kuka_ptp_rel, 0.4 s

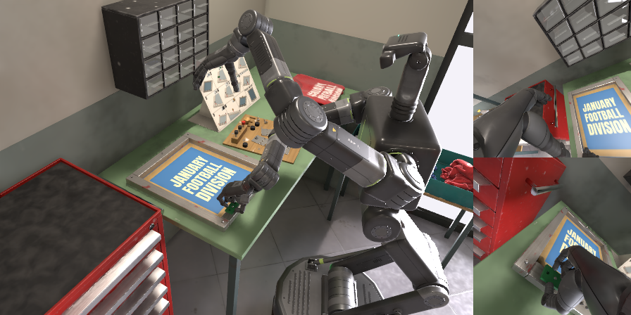R joints 70 -3 -87 81 30 -97 98, 480 99 38, 0 0 -100, 96 -29 0, 15, tips 18 26 107, 18 66 108, 6 45 63, -10 43 56, -22 42 51. L joints 123 10 -81 62 -99 94 -128, 558 18 476, 0 0 -100, -100 0 0, 96, tips 15 12 123, 21 -106 124, 4 -106 125, -13 -107 122, -28 -104 102. Torso joints 287. Base. Camera 336 986 975, 12 -78 -61, -98 -19 5

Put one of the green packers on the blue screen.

R: PTP_REL {A1 -1.21, A2 -0.66, A3 -0.49, A4 -1.75, A5 -1.00, A6 0.61, A7 0.91}
R: GRIP(0.0)
L: PTP_REL {A1 -0.02, A2 -0.04, A3 -0.01, A4 -0.11, A5 -0.01, A6 -0.03, A7 -0.07}
